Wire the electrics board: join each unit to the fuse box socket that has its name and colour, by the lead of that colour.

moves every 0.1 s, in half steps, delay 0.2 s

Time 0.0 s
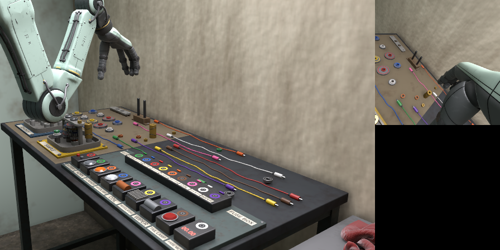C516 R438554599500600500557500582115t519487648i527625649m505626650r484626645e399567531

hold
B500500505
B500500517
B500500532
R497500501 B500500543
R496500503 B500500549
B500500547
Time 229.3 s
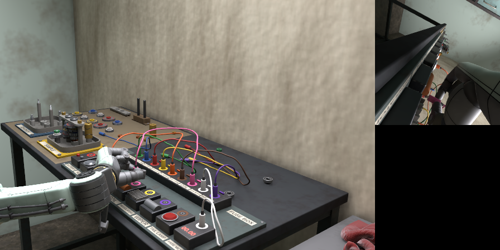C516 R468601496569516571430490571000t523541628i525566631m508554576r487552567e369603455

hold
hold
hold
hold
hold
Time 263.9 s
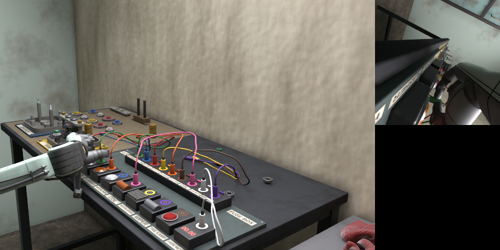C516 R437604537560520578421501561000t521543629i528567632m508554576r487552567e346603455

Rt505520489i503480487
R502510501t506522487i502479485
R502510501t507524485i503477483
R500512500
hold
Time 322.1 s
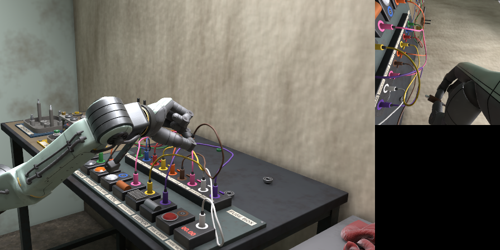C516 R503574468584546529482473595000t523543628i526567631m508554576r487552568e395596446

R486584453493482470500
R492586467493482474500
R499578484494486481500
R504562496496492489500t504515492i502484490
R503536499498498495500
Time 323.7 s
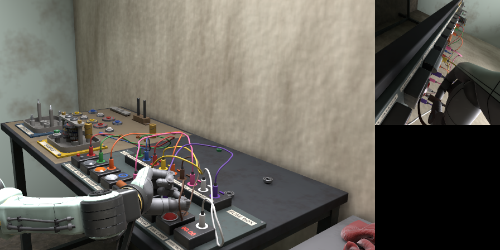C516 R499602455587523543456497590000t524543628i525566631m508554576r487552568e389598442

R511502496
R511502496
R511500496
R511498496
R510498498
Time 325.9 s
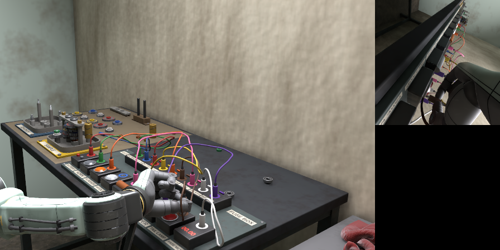C516 R500603455587523543456496590000t522543628i525567631m508554576r487552568e389598442

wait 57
R499500502504500500500t503522487i504479485
R498504504508500502500t504524486i505477484
R499508502
R500508500i505477484
R501506498
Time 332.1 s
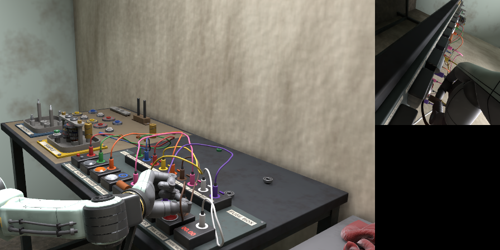C516 R500603456587522544457493590000t522543628i525567631m508554576r487552568e389598442

R499504497
R497504501
R498504504
R501506503
hold
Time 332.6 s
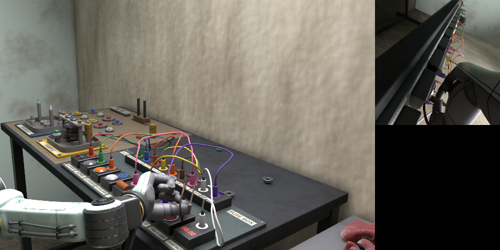C516 R500604455587522544457493590000t522543628i525567631m508554576r487552568e389598442

R502510501
R500512500
hold
hold
hold
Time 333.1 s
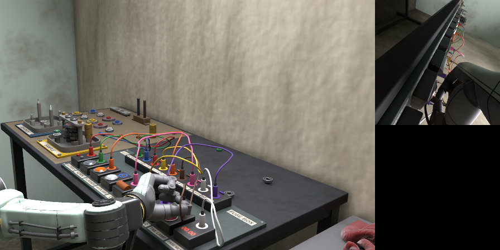C516 R500605456587522544456493590000t521543628i525567631m508554576r487552568e389598442

R500514500
R501520498
R501522498
R501526498
R501528498
R503528499
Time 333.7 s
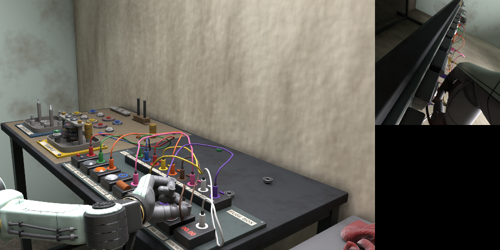C516 R500606456587521544456493590000t520544628i524567631m508554576r487552568e389598442

hold
hold
hold
R503510499
R503498499
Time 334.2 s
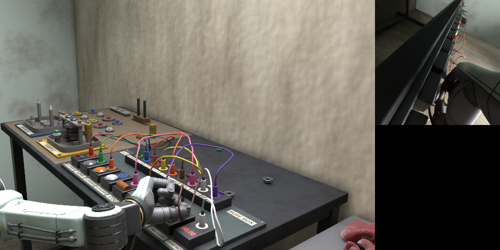C516 R500607456587521544456493590000t518544628i524567631m508554576r487552568e389598442

R503490499
R503486499
R501486498501488498500
R501488498502476501500
R504494497501468503500
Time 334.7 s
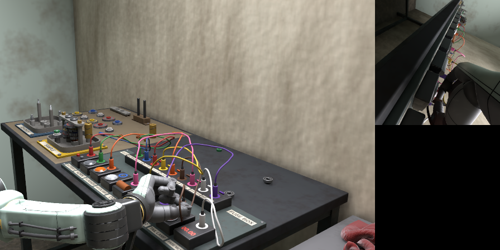C516 R500606456587523544457493590000t521544628i525567631m508554576r487552568e389598442

R504504497498466504500
R503504499499466502500
R502504501499470502500
R500502500499482502500
R500502500499494502500
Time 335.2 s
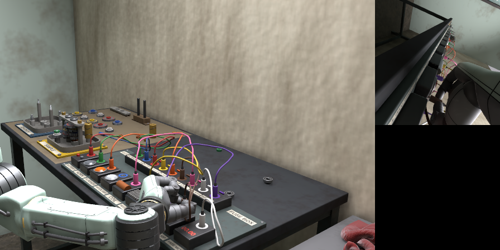C516 R500605456571522567433492574000t520543628i525567631m508554576r487552568e404590435

hold
hold
hold
hold
hold
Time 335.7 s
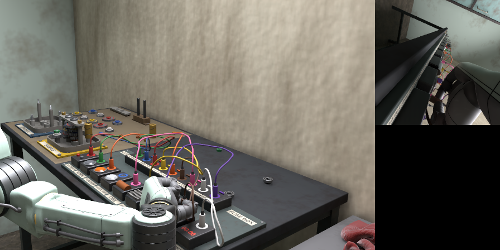C516 R500605456565523572428491568000t520544628i525567631m508554576r487552568e409586433

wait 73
R499500502
R497500501
R498502499
R499504497
R498504499
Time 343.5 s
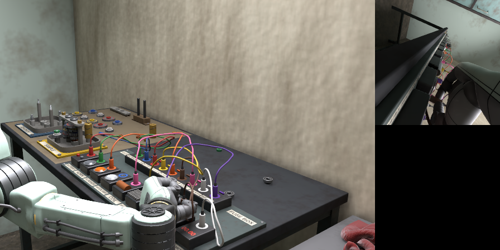C516 R499605456565523572428491568000t520544628i525567631m508554576r487552568e409587433

R499504502
R501504503
R503506504
R502508501
R501510498
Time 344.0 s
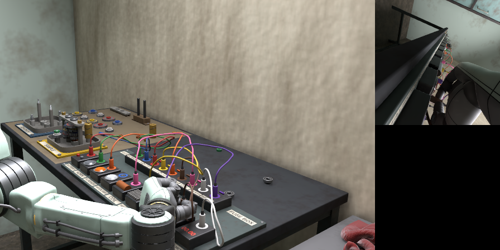C516 R499605456565523572428491568000t520544628i525567631m508554576r487552568e409587433

R498510499
hold
R500508500
hold
hold
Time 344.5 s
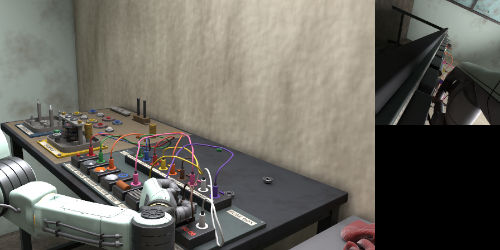C516 R499606456565523572428492568000t519544628i525567631m508554576r487552568e409587433

R501512498500500504500
R503518499499500506500
R503522499498500508500
R501524498498500508500
R502526501499500506500
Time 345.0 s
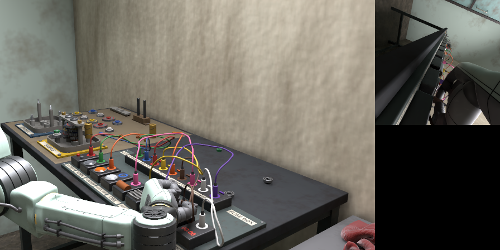C516 R499606456565525572428490568000t518544628i524567631m508554576r487552568e410586433

R502524501497500505500
hold
hold
hold
R502514501t509520489i505479486r500500501
R501508503t507506496i502493494m500499505r500498505
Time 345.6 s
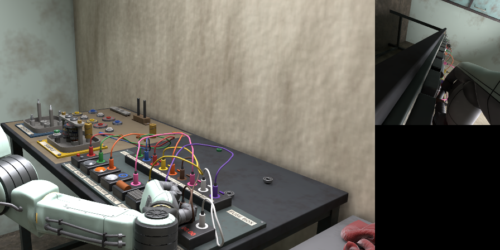C516 R499608456563528572428489568000t516544628i524567631m508554576r487552568e410585432

R502504501t505491501i499511498m500500507r500497508
R502502501t504487500i498517499m500498508r500499507
R499498502t503483502i497518500m500499509r500499507
R496492498t501490501i498509501m500500507r500499505
R486484484i500502500m500501504
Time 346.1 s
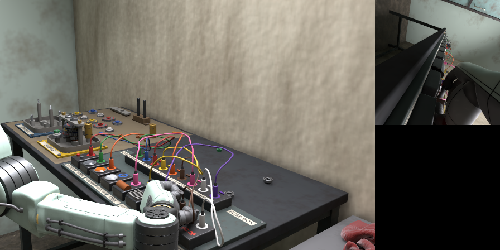C516 R499608456563529572428488568008t521538628i524576629m508553583r487549575e410586433

R474476467500502500500
R465474458500512500500i500499500
R460472455501522498500
R457472456503528499500t500501500
R459474457502532501500
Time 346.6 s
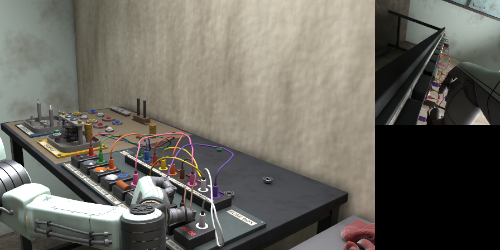C516 R494604450566530569431488571021t522528629i523585630m508552590r487548580e405589432

R461478458500532500500
R464480460501530498500t500498500
R477486470501520498500t501495501
Rt500491502
R493496479t500487502
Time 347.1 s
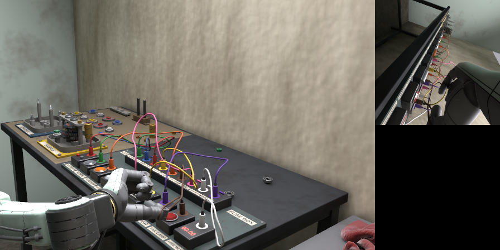C516 R485597440582529549453488587014t522536627i523584630m508552590r487548580e387597436

Rt499486502
Rt499484502
Rt498483503
Rt498483503
Rt498483502
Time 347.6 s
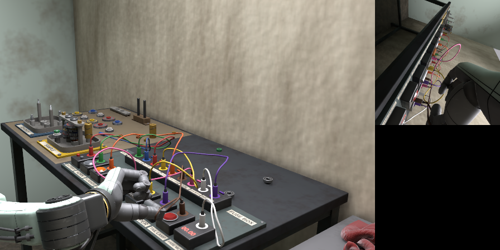C516 R484597439583529547454487588014t523535627i523584630m508552590r487548580e386597436

Rt498483501
R493496483t498483501
Rt499483501
Rt500486501
R493494479t500488500
